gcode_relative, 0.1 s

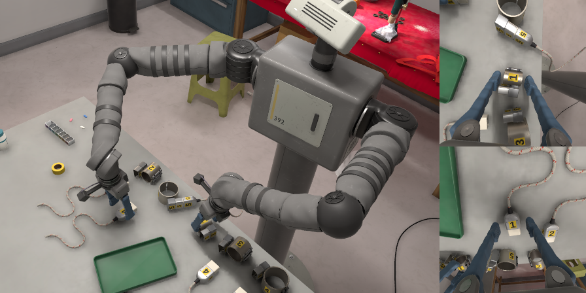R 479 -354 825, -16 1 -99, -10 -99 0, 63. L 352 -115 829, -11 -33 -94, -95 31 0, 58. Camera 1060 340 1956, -62 -38 -69, -59 80 8

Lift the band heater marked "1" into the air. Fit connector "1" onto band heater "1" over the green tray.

T1 G91 G1 X-0.6 Y-0.1 Z-5.1
T2 G91 G1 X-0.6 Y-1.4 Z-4.9
